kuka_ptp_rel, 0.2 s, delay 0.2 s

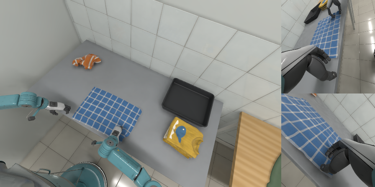R joints 89 44 -85 127 42 -84 78, 509 -135 803, -2 0 -100, 100 9 -2, 35, tips 15 22 124, 21 71 125, 4 72 125. L joints 104 73 -89 126 85 -63 10, 458 252 849, -12 12 -98, -70 70 18, 43, tips 15 -18 124, 21 -76 125, 4 -76 126. Torso joints 166. Base. Camera 406 -290 1692, 45 15 -88, 45 -89 7

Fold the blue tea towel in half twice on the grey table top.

R: PTP_REL {A1 -0.04, A2 0.00, A3 -0.03, A4 -0.01, A5 -0.05, A6 0.03, A7 0.01}
R: GRIP(35.2)
L: GRIP(43.3)
